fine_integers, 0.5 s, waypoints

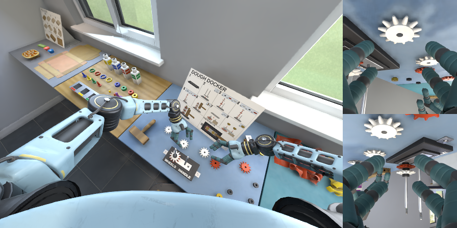R 319 -206 85, 0 77 -64, -100 0 0, 32, tips 19 -25 131, 19 24 131, -19 24 131, -19 -24 131. L 392 -51 55, -46 -35 -82, 61 -79 0, 57, tips 18 37 131, 19 -37 131, -19 -37 131, -19 37 131. Base. Camera 124 1 704, 56 4 -83, 6 -100 0
31892,-20609,8530,-17048,16978,7985,3236,1851,-2465,13072,1857,2391,13128,-1857,2382,13107,-1857,-2420,13110,39196,-5147,5487,26766,9073,-8466,5746,1820,3669,13140,1857,-3697,13122,-1857,-3702,13124,-1857,3700,13085,0,0,0

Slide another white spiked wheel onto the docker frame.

31316,-29795,6426,-10125,21639,4334,3232,1851,-2463,13068,1857,2396,13123,-1857,2330,13140,-1857,-2362,13114,39291,-5077,5439,26746,9102,-8403,5825,1821,3689,13141,1857,-3770,13115,-1857,-3740,13125,-1857,3736,13086,9,11,-3
